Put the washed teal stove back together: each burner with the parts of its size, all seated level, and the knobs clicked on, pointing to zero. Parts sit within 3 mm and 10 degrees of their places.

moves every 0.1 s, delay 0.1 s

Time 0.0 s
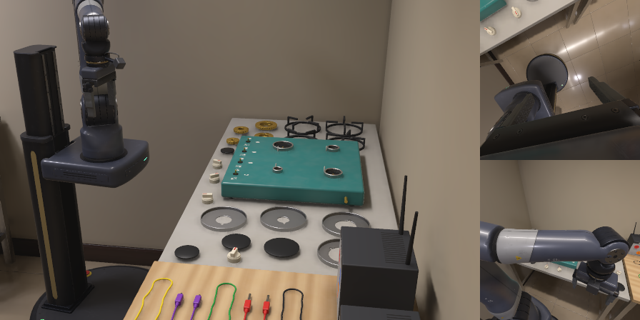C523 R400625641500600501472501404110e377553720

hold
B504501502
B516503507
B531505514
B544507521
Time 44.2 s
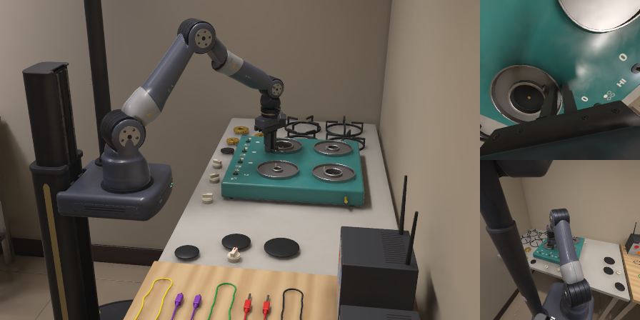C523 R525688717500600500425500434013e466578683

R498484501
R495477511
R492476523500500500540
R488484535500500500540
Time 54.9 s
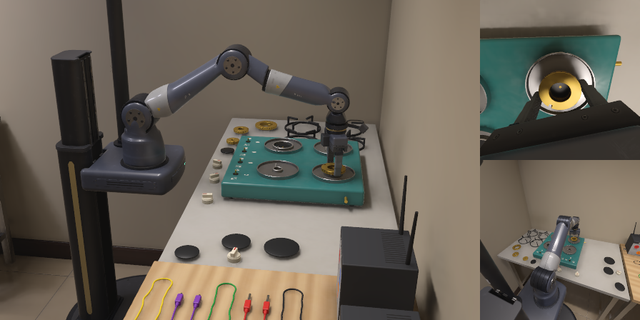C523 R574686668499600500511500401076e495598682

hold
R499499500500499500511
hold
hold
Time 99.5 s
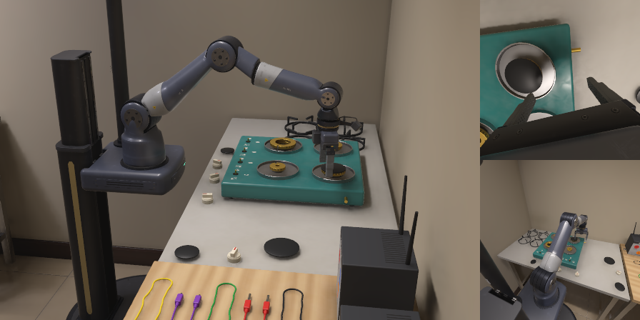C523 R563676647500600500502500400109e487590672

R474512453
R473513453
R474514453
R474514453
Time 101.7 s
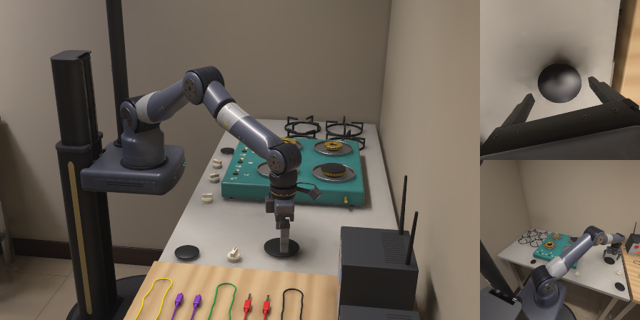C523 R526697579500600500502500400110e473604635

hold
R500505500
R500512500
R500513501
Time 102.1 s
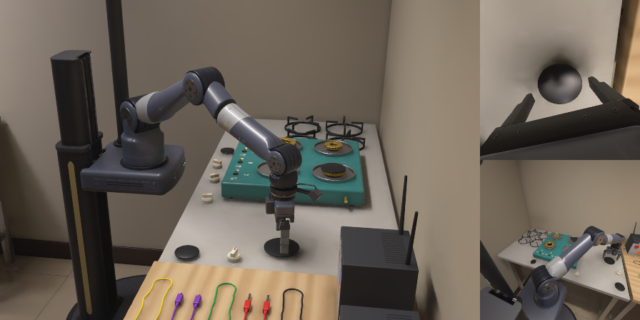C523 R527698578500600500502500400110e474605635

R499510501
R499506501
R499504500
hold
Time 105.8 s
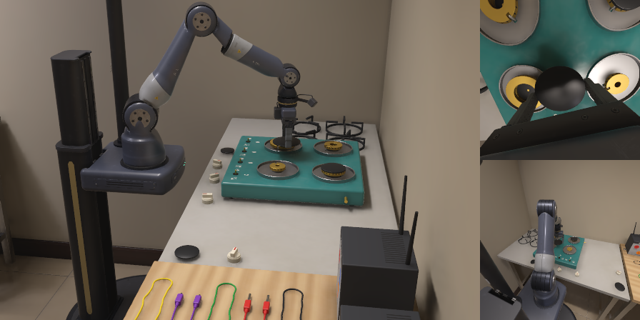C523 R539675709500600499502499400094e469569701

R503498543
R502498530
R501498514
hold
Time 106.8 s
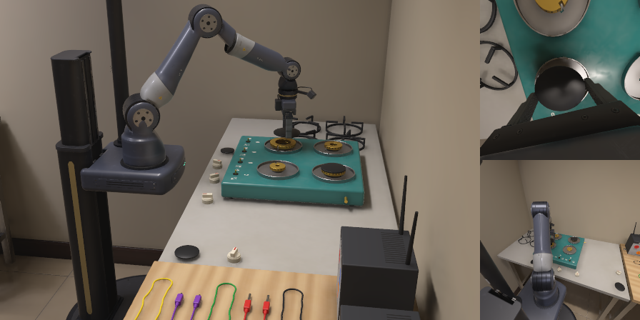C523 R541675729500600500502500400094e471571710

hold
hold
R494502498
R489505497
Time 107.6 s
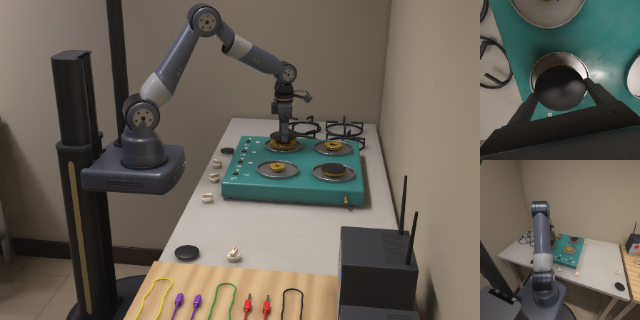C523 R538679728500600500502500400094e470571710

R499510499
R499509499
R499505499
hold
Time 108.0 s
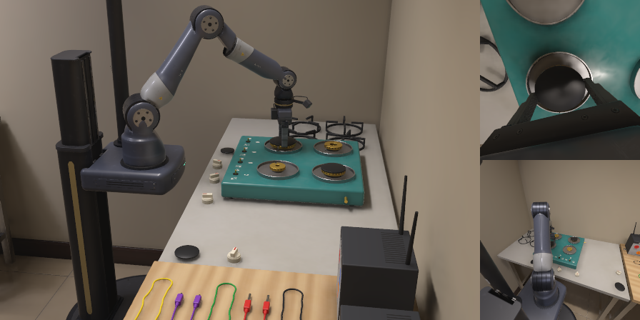C523 R537683728500600500502500400094e472572711

hold
R499499499500500500512
hold
hold
hold
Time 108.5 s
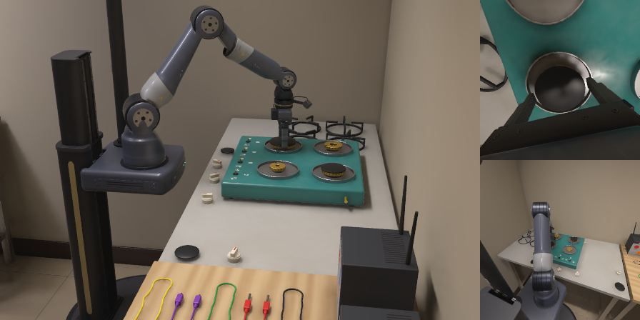C523 R537683728500600500502500400106e473573711

hold
hold
R497489501
R491480504
R475481512
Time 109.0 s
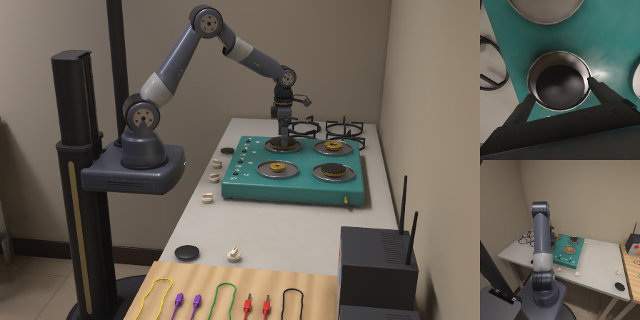C523 R537680729500600500502500400106e472572710

R459488520500500500462
R451495525
R451500525
R450505525
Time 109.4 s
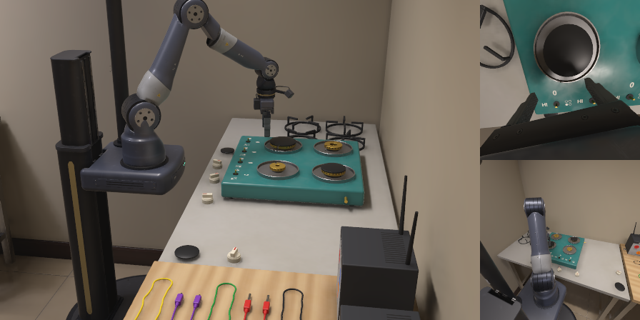C523 R520676738500600499502499400091e460565712

R450507525
R451509525
R453513524
R460526521
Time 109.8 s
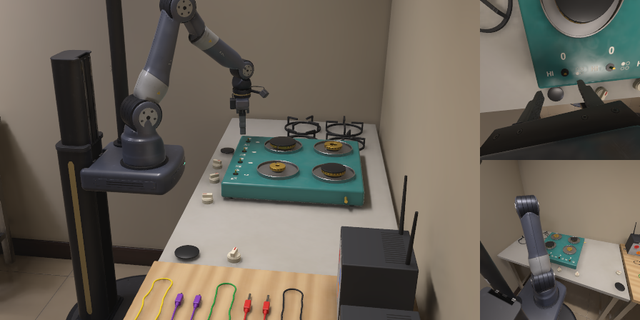C523 R498680749501600499502499400068e450561716

R469536516
R481534509
R491526504
R496514501
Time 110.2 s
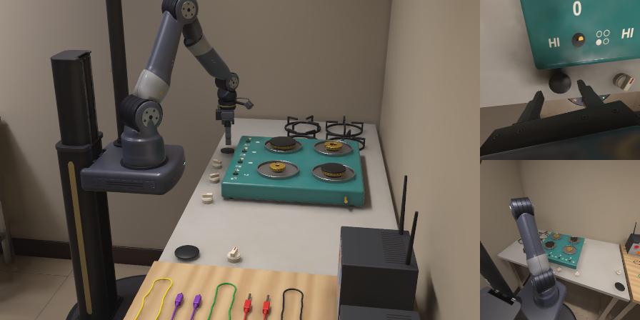C523 R487694755500600499502499400068e451563724

hold
R500499499
hold
hold
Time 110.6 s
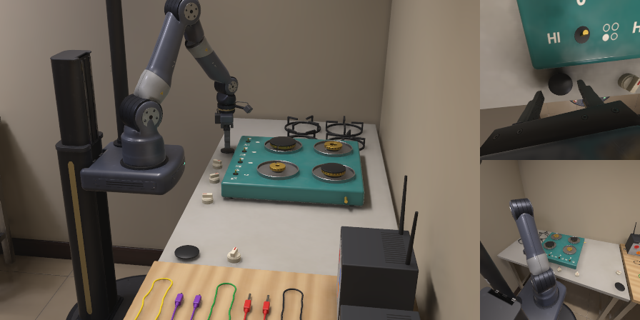C523 R486696755500600499502499400068e452565726

hold
R500500499
hold
R500500499
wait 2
R500506498
R499512498500500501500
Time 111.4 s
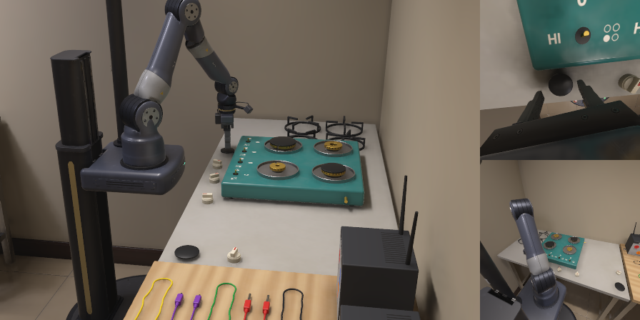C523 R487696755500600499502499400068e453565726

R499513498
R500511499
R500507499
R500503499
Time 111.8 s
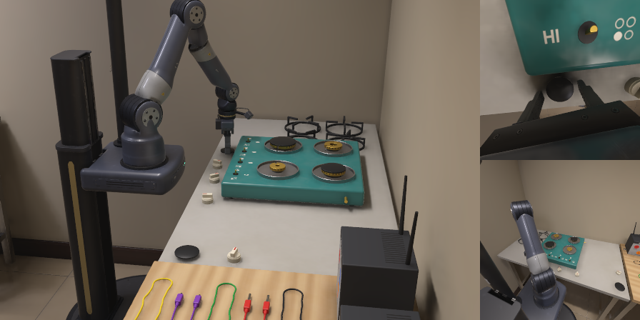C523 R487702755499600499502499400068e456568729

R499501499
hold
hold
R500499499501500500472
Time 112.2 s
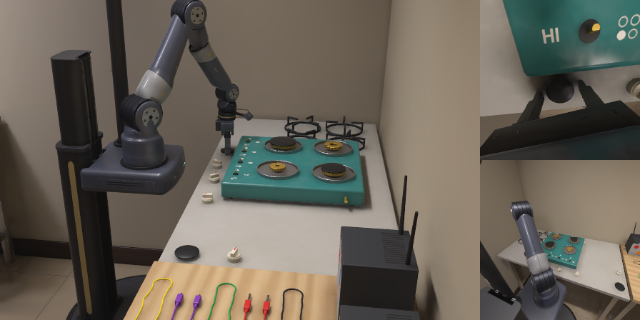C523 R487703755499600499502499400068e457569729

hold
hold
hold
hold
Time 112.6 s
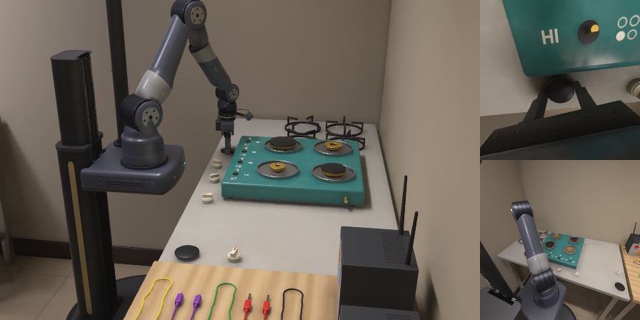C523 R487702755499600500502500400053e457568729

hold
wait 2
R499490499
R500479499
R500465497
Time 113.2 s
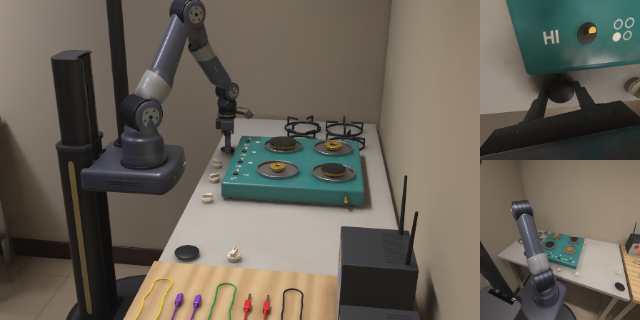C523 R487700755499600500502500400052e456568728

R503455493
R509456482
R515465471
R520477462
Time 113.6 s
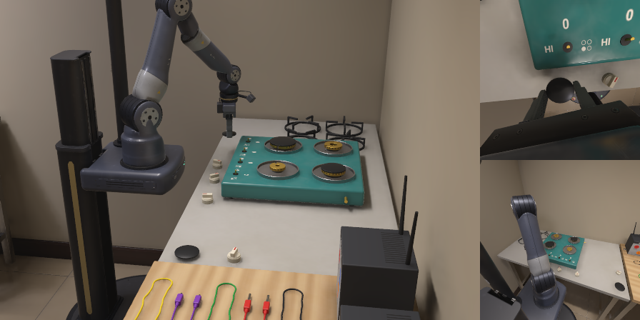C523 R490682749499600500502500400052e446560718

R524488457
R525494455
R526497454499500499500
R525498454
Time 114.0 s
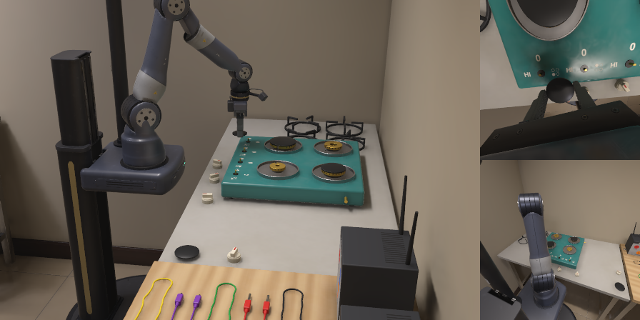C523 R500677731499600501502501400052e445558708

R525498454
R526498454
R526498453
R525499454
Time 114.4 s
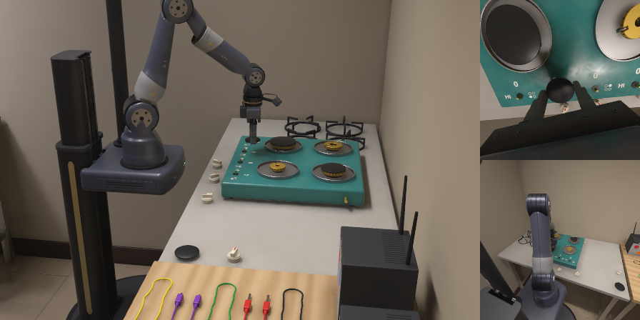C523 R511676712499600500502500400052e450559702

R525498455
R526498454
R525498455
R525498455
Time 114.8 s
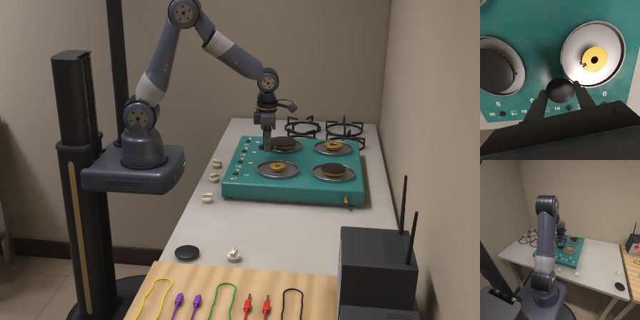C523 R523676692499600500502500400052e457562695

R523498458
R518498466
R512498476
R505499489
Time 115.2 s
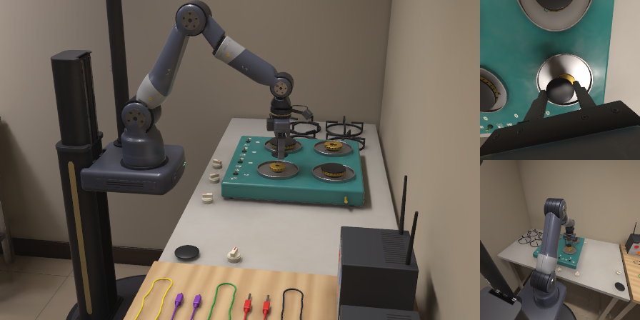C523 R532675676499600500502501400052e464566688

hold
R500499500
R499499500
hold
hold
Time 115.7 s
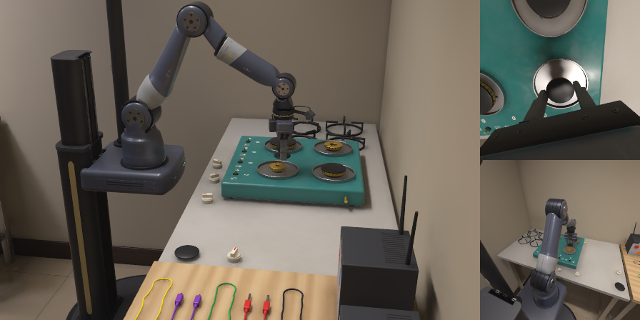C523 R533675674500600500502500400052e465567686

hold
R499499501
hold
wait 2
R494503500
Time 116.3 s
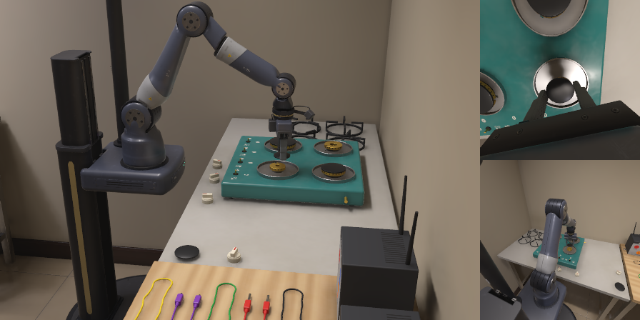C523 R533675674500600500502500400052e465566687

R489507500
R490507500
R495507500
R497509500
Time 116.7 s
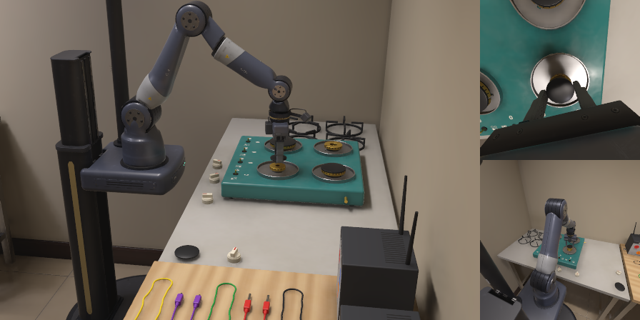C523 R530678674500600500502500400052e464566687

R498510500
R499510500
R500510500
R500506500
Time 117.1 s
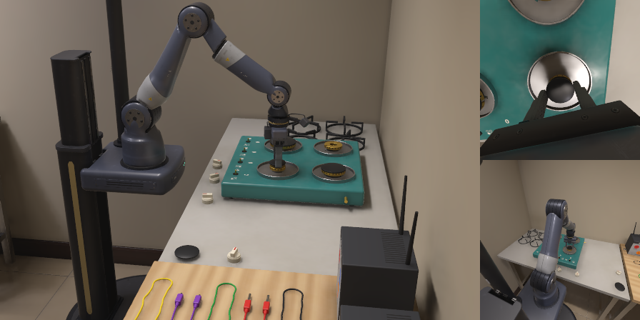C523 R529682674499600500502500400053e466567686

hold
hold
R499500500500500500511
hold
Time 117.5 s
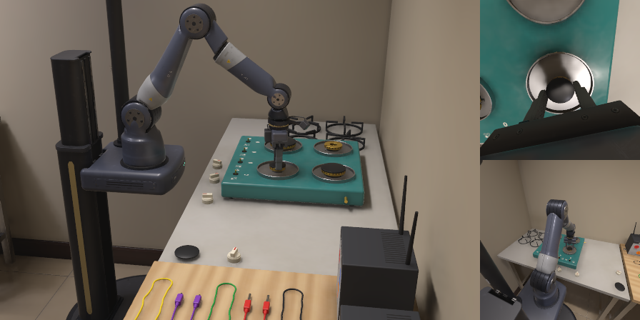C523 R529684674500600500502500400052e467568686

hold
hold
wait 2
R498489497
R495480493
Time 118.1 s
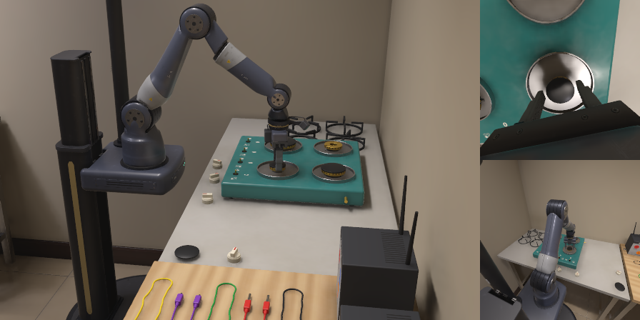C523 R529684675500600500502500400063e467568686

R485481479500501500500
R476488464500502500517
R471495456500502500500
R470500454500502500500
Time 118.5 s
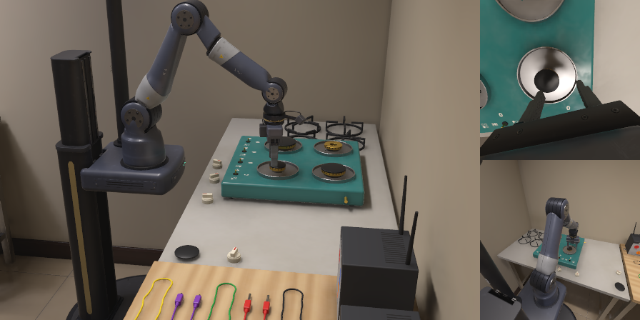C523 R524677666500600500501500400068e461564683

R471505456500502500500
R471508456500502500500
R470510455499502501500
R470510455499502501500
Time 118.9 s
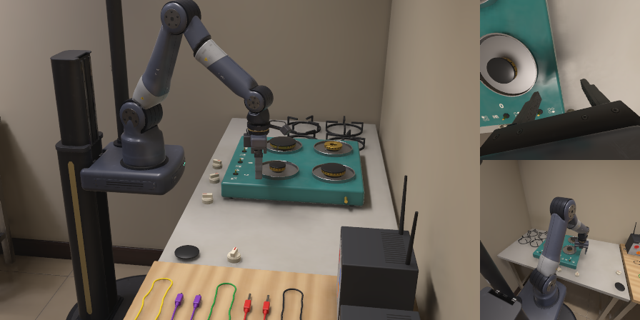C523 R511679646500600501498501400080e455563675

R470511456500502500500
R470511455500502500500
R471510456499502500500
R472510457499503500500
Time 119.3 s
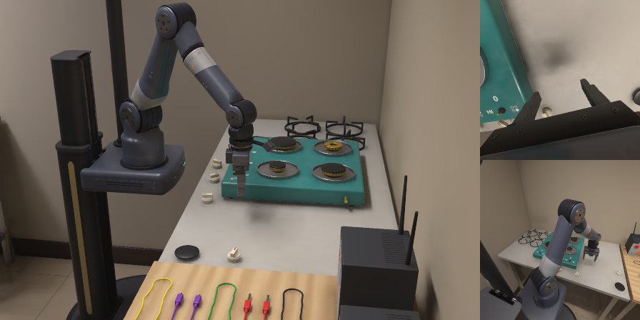C523 R498683627500600501495501400080e452565665

R471510456
R471510455500502501500
R471510456500502501500
R471510457499502500500
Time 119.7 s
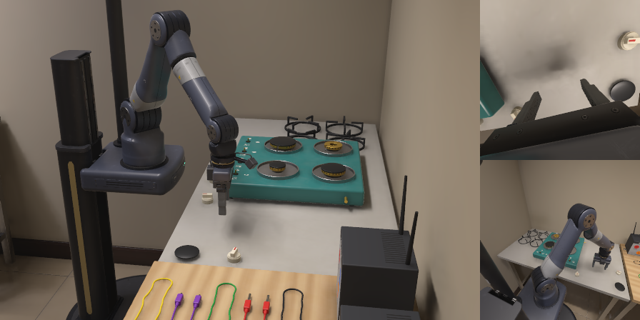C523 R486688607500600501491501400080e449569654

R471510457499503500500
R471510457
R471510456500502500500
R472509459499502500500
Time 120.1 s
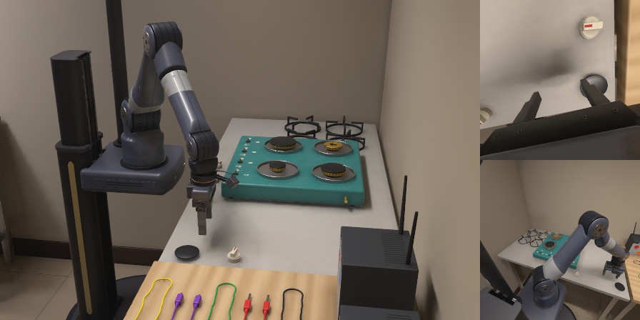C523 R473693588500600501488501401080e445575642

R477507467499502500500
R485505478
R493502489
R497500497
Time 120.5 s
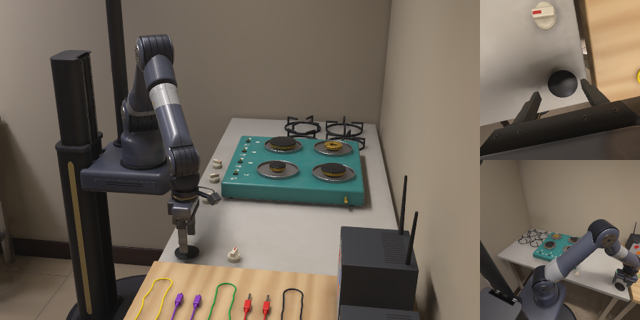C523 R464696574500600501486501401080e441582633

hold
hold
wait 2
R501499501
R502499501
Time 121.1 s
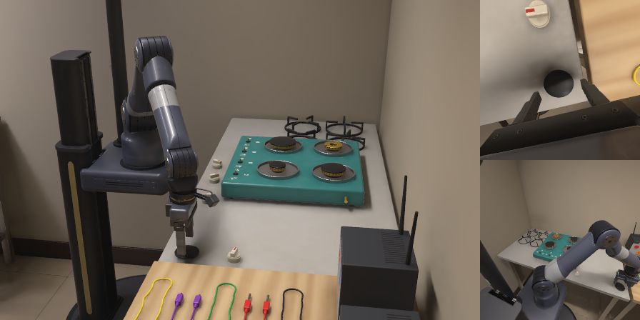C523 R463696573500600501486501401080e441582633

hold
hold
hold
R500506502
R500513503500501500500
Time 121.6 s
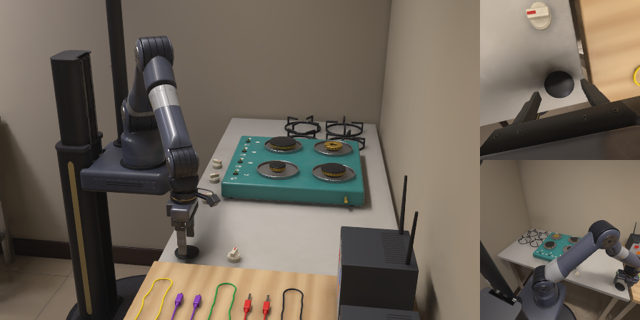C523 R463696573500600501486501401080e441582633

R500514502
R500510501
R500506501
R500504500
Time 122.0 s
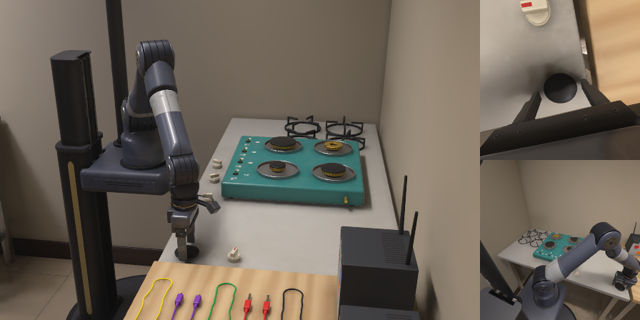C523 R463702574500600501485501401080e442584631

hold
hold
R500499501500500500471
hold
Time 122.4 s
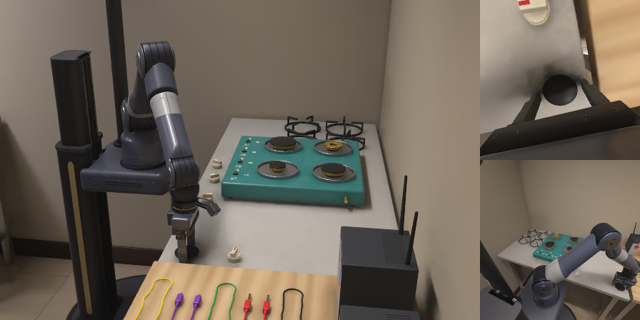C523 R464703573500600501485501401080e442585630

hold
hold
hold
hold
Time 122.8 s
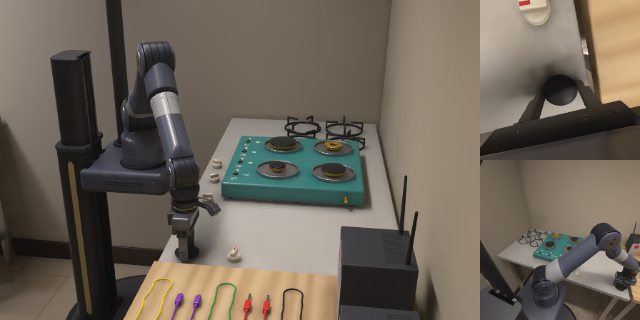C523 R464703573500600501485501401065e442585630

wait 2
R502491502
R508482505
R522479512
R536482518
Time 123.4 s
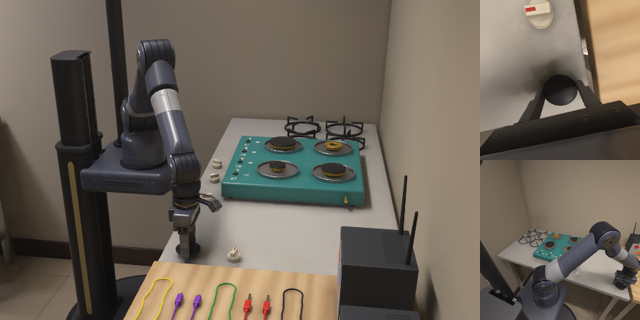C523 R465699574500600501485501401065e442583632

R544485522
R547488523
R546489523
R546489523
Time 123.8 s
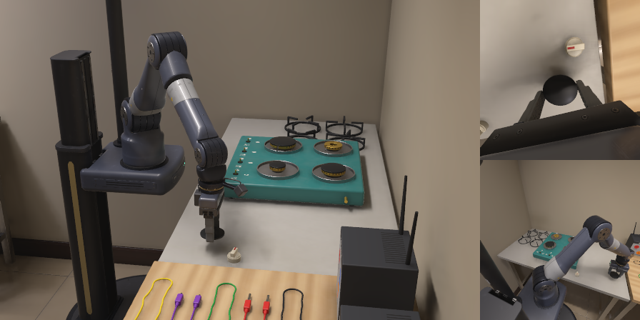C523 R483693583499600501485501401065e450580639

R546489523
R546490522
R546490523
R546490523
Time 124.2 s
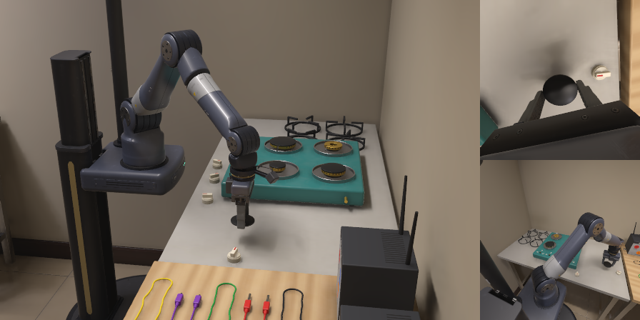C523 R503689592499600501485501401065e459580645

R546490523
R546490523
R545489523
R546489523
